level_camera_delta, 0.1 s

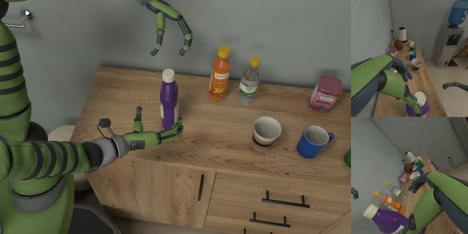R -53 770 558, 32 30 90, 94 2 -34, 114, tips 15 -24 142, 23 105 144, 6 105 144. L -25 653 717, 1 86 -51, -100 0 -1, 70, tips 15 2 145, 23 -83 143, 6 -83 144. Camera 966, 0 81 58, 100 0 0

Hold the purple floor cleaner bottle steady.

R500531518504505496501t500500500i500500500m500500500 L500511497499500500501t500501500i500500500m500500499
